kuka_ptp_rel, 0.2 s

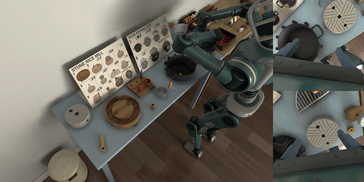R joints 93 39 -98 97 -84 85 -105, 461 -160 127, -8 3 -100, -30 -96 0, 110. L joints 106 18 -100 124 -102 76 58, 360 -12 181, 35 -12 -93, -75 -64 -19, 110. Torso joints 429. Base. Camera -40 1002 1032, 43 -42 -80, -69 -72 1

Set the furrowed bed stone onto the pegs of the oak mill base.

R: PTP_REL {A1 -1.15, A2 0.52, A3 -0.61, A4 -1.38, A5 -0.79, A6 -1.11, A7 -1.06}
L: PTP_REL {A1 -0.60, A2 -9.60, A3 0.75, A4 -4.82, A5 -3.04, A6 1.38, A7 10.66}
